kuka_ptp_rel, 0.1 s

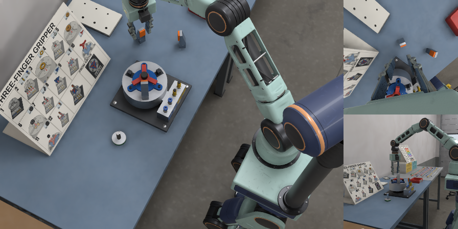R joints 27 49 15 72 -13 60 25, 610 -193 154, 0 0 -100, -59 -81 0, 42. Torso joints 408. Base. Camera 49 682 1849, 17 -35 -92, -89 -47 1

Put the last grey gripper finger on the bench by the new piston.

PTP_REL {A1 -1.66, A2 -3.12, A3 -0.65, A4 3.96, A5 0.43, A6 -0.91, A7 4.18}
